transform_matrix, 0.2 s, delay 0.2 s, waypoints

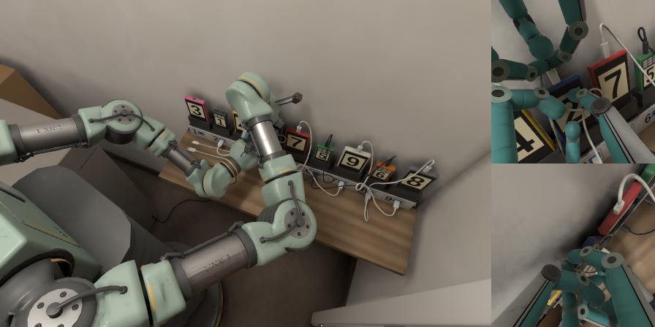R 646 -157 1022, 49 4 -87, -85 -21 -49, 13, tips 0 27 99, 7 -3 140, -8 -3 139. L 628 -169 973, 98 -19 1, -19 -97 17, 10, tips 0 0 147, 16 -10 108, -17 -10 109. Base. Camera 197 -426 1705, 36 31 -88, 58 -81 -5
right matrix: 0.205 -0.847 0.490 0.646 -0.976 -0.211 0.042 -0.157 0.068 -0.487 -0.870 1.022; gripper: 0.013; thumb: 0.000 0.027 0.099; index: 0.007 -0.003 0.140; middle: -0.008 -0.003 0.139
left matrix: 0.027 -0.193 0.981 0.628 0.173 -0.965 -0.195 -0.169 0.985 0.175 0.008 0.973; gripper: 0.010; thumb: 0.000 0.000 0.147; index: 0.016 -0.010 0.108; middle: -0.017 -0.010 0.109
base: 0.000 0.000 0.000

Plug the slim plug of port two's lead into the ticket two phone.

right matrix: 0.204 -0.853 0.481 0.645 -0.976 -0.212 0.039 -0.157 0.069 -0.478 -0.876 1.006; gripper: 0.000; index: 0.001 -0.001 0.138; middle: -0.001 0.000 0.137
left matrix: 0.022 -0.185 0.983 0.632 0.178 -0.966 -0.186 -0.167 0.984 0.179 0.012 0.973; thumb: 0.000 0.000 0.146; index: 0.016 -0.009 0.109; middle: -0.017 -0.010 0.108
base: 0.001 -0.001 0.000
